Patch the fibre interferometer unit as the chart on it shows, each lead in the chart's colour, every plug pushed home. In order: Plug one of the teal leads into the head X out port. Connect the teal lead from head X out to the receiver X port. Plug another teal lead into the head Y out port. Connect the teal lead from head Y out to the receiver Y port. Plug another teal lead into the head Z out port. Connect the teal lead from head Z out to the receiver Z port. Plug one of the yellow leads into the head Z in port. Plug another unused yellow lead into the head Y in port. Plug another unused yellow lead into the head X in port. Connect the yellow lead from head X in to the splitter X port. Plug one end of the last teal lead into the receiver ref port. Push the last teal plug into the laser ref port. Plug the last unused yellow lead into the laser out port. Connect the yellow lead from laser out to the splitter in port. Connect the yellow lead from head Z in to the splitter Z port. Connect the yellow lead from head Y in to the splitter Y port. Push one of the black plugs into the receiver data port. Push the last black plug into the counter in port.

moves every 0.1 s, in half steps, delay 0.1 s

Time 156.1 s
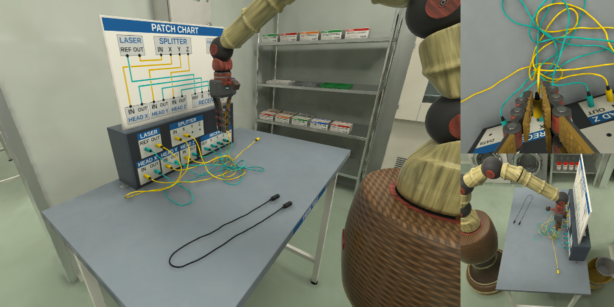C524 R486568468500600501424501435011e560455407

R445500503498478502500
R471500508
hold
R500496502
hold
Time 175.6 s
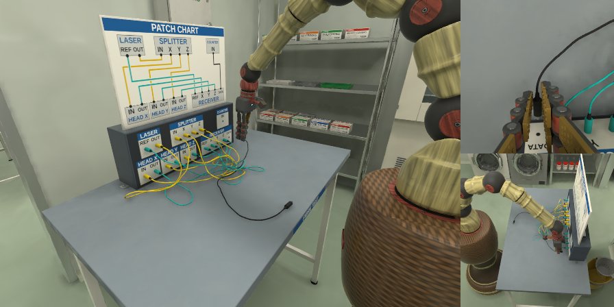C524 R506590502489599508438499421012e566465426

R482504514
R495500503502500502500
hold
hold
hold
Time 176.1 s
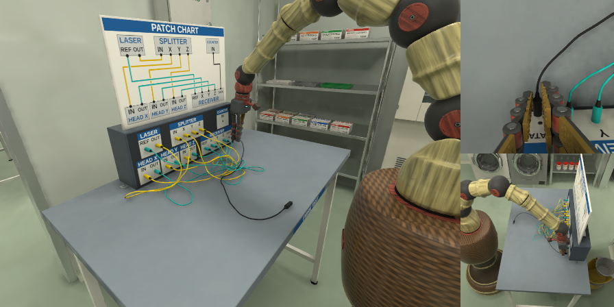C524 R502592505488599510439500421012e565467428

hold
R499496494
R499496494
hold
hold
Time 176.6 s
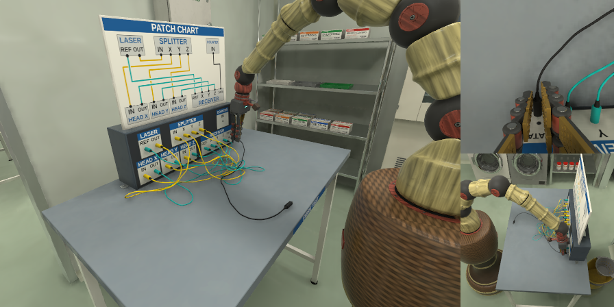C524 R502592505488599509439500421012e565467428

R498496500500498500500
R494496501
R491494504
R487492507502500502500
R487492507
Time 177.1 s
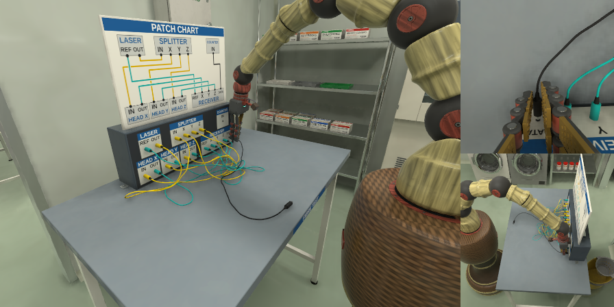C524 R500592506488599509439500421012e564468428

R485490509
R485490509503500504500
R484490509
R485490509
R489492506
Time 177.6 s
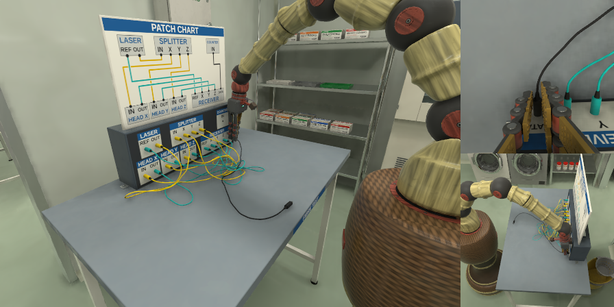C524 R499592507488599509439500421012e563470429

R496494501
R500496498502500502500
hold
R500496498
hold
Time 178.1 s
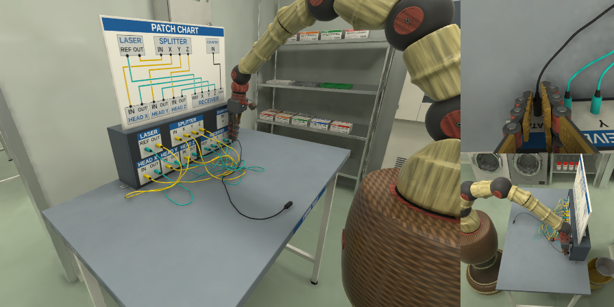C524 R499592507488599510439500421012e563470429

hold
R502496498500500500500
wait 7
R502496498500500500513
hold
hold
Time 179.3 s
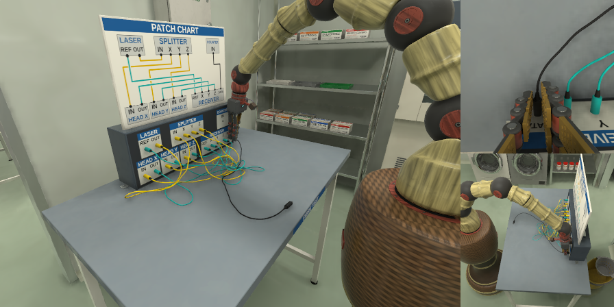C524 R499592507488599510439500421012e563470429

hold
hold
hold
R503490495
R507474493
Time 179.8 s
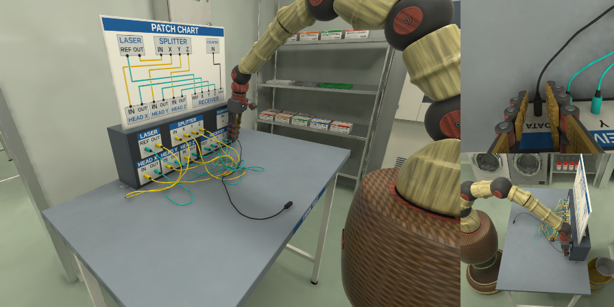C524 R499592507488599510439500421025e563470429

R513456485500500502500
R522452465500508502500
R533458440498520500500
R538466413497538496500
R542470392497554496500
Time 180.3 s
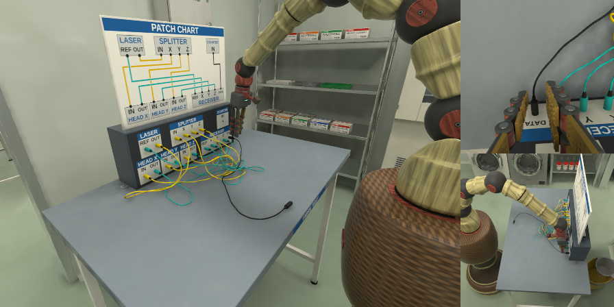C524 R503583500488599510434499425025e568461422

R543476379495564497500
R546480373493566497500
R546486373493566495500
R544490373493566495500
R542496373493566497500
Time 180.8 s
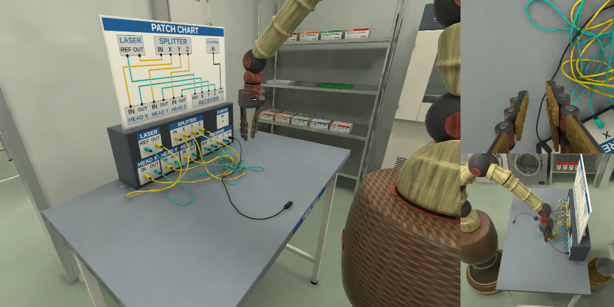C524 R514578470496599512404499471025e576446402

R544500371494566499500
R544502371494564499500
R544506373494564499500
R544510373494564499500
R544514373492562502500
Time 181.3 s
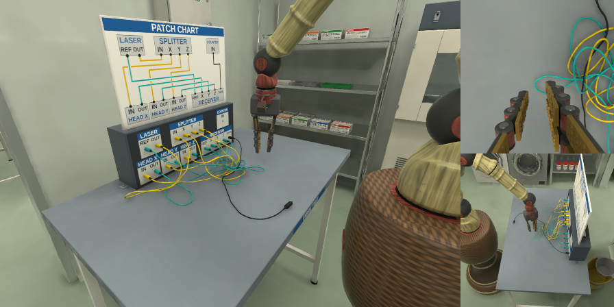C524 R525579436501600509404499529025e585438384

R542516375492560502500
R543520377494558501500
R541520386496550501500
R537520399496540501500
R529518423494524501500
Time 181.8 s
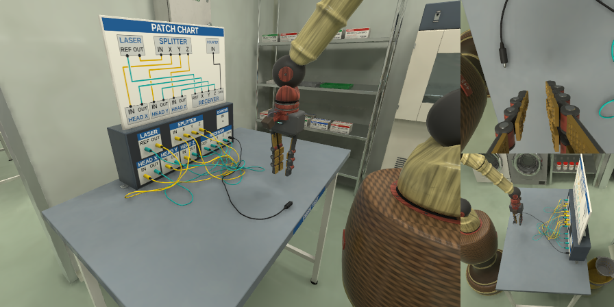C524 R536584401503600504434499575025e596435370

R522514447
R513506473
R504500491498500500500
hold
hold
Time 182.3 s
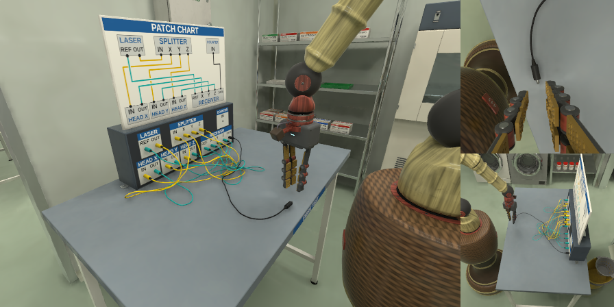C524 R540587391503600502440500580025e597435368

hold
R502496502
R503496504
hold
hold
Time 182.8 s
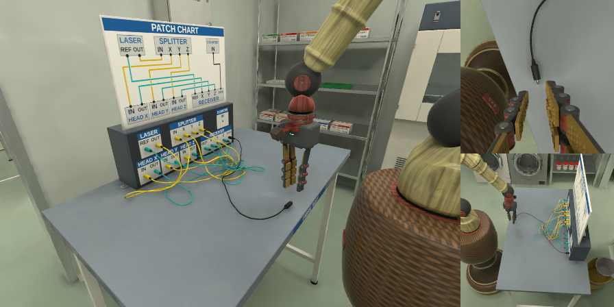C524 R540587391503600502440500580025e597435368

R500502498500498500500
R484522483502488500500
R469544467502478500500
R469552467502480498500
R479548476502486500500
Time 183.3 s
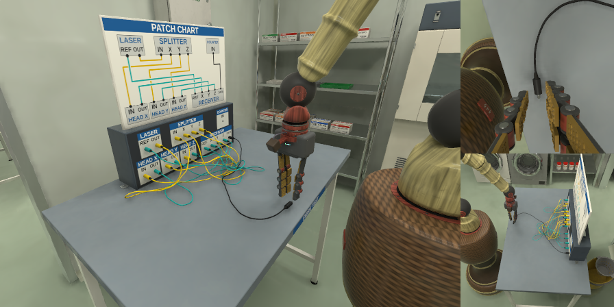C524 R535594387504600503432500573025e591437369

R489534488500492502500
R502522498
R503510504
R504502501
hold
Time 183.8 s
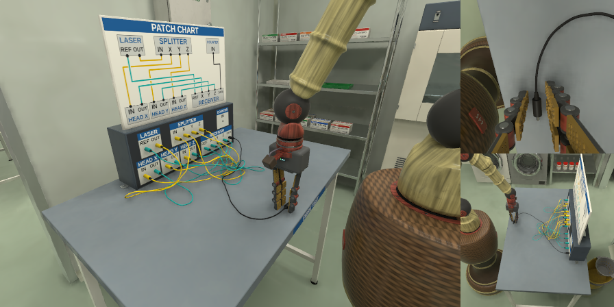C524 R532601385503600504428499570025e582442370

hold
R502502502500500498475
hold
hold
hold
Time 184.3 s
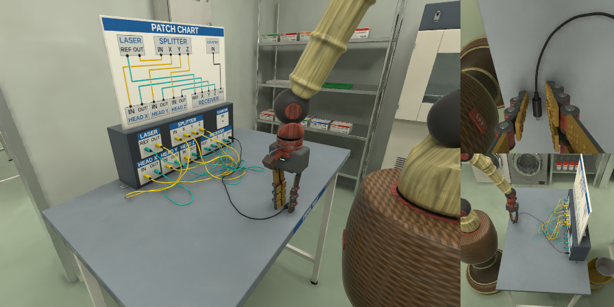C524 R532601385503600504429499570022e582442370

hold
R506500499
hold
R506500499500500500500
R504496501
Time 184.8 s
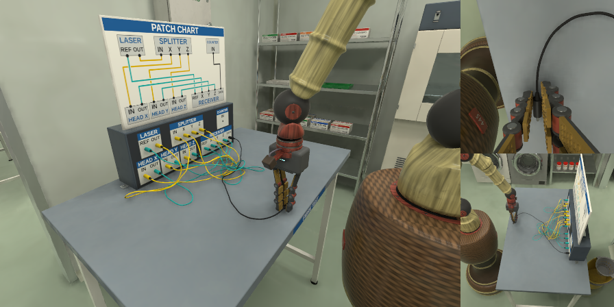C524 R532601385503600504429499570011e582442370

R501474506
R497448517498496500500
R492430540498484500500
R485426566500468500500
R476432593502456500500
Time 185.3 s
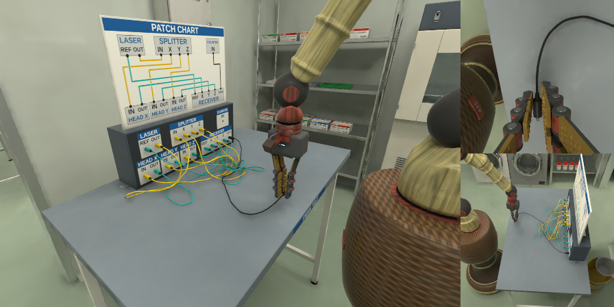C524 R531590390502600503423500564011e588438369

R470442608502448500500
R469452618502444498500
R467460623502442500500
R468466625502442500500
R468472625504442499500
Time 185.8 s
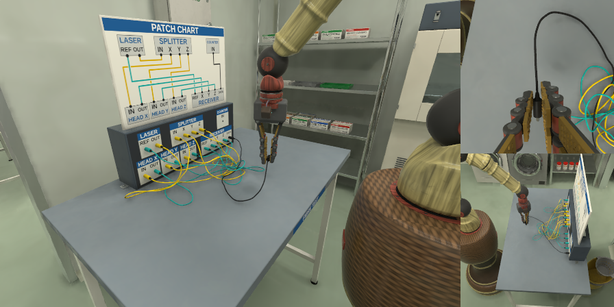C524 R523577423500600504401500515011e587436379

R466476627504442501500
R464478625502442502500
R464480625502442502500
R462482626502444502500
R462484626504444501500
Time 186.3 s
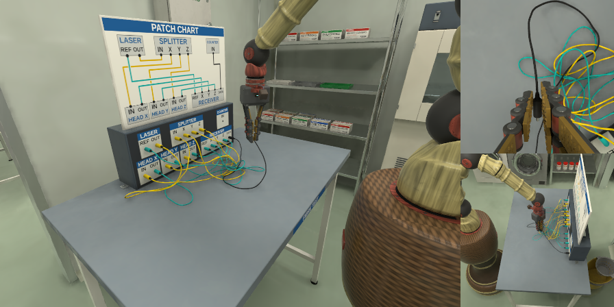C524 R514572453498600504405499469011e580440392

R459486624504444501500
R457488621502446500500
R454490615502450502500
R453494603502458502500
R458496584502468502500
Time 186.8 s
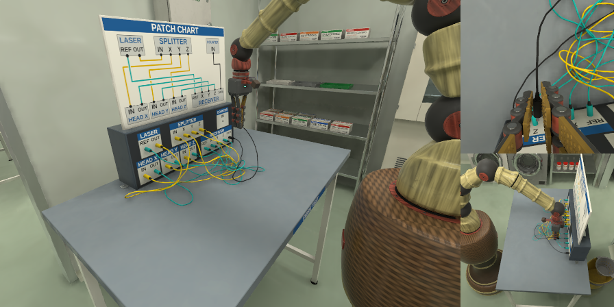C524 R503569485496600502431499428011e570452412

R464496556502482502500
R472496532
R484496513
hold
hold
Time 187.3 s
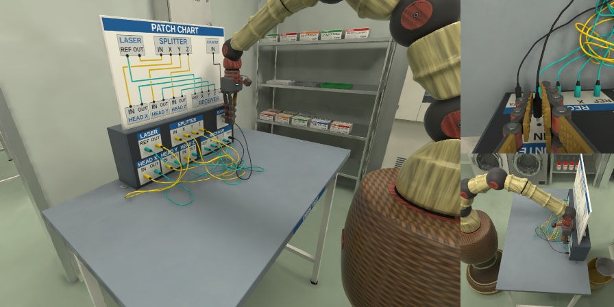C524 R495569497496600503439500421011e563461421

hold
hold
hold
R501496496
R501496494
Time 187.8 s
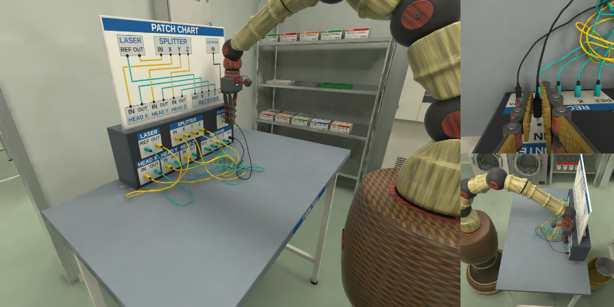C524 R495569497496600503439500421011e563461421

hold
hold
hold
R496498499502500500500
R492498502504500499500
R491496504
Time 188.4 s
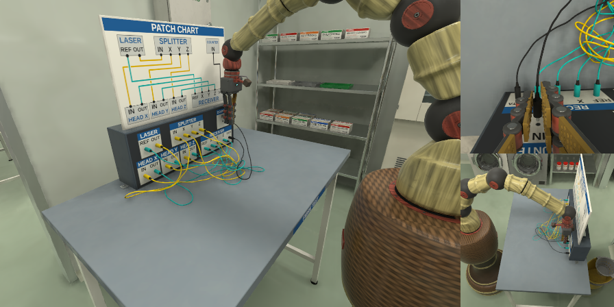C524 R494570497496600504439501421011e563461421

R489494506502500502500
R487494507
R487492509503500504500
R485492509
R485492509
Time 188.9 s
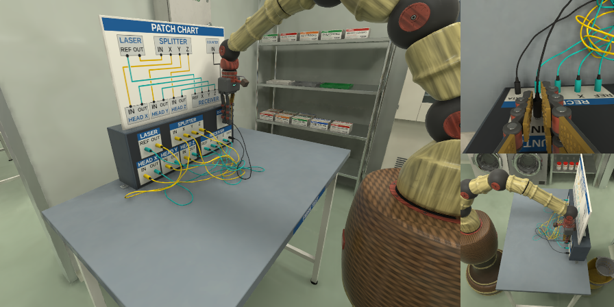C524 R493569498496600504439501421011e561463422

R485492509
hold
R496494501
R500494498502500502500
R502494498
